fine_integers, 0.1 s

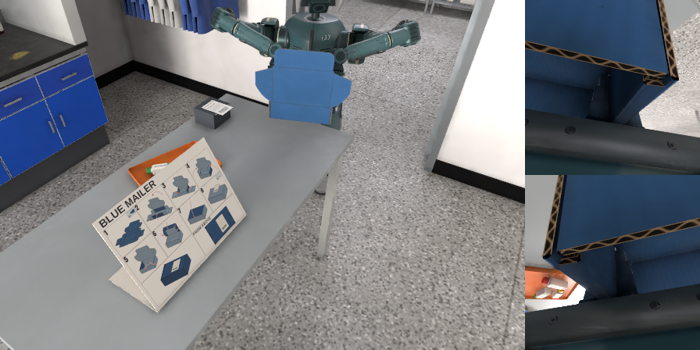R 515 -109 139, 49 0 -87, 1 100 0, 9. L 512 126 137, 46 0 -89, -1 100 0, 9. Base. Camera 1880 124 964, -74 -15 -66, -20 98 0
51452,-10891,13896,76,26345,-23,928,51242,12624,13746,-80,26592,36,932,0,0,0

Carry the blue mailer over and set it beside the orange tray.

51518,-10864,13823,103,26366,-14,776,51360,12640,13619,-140,26605,110,755,-2792,0,0
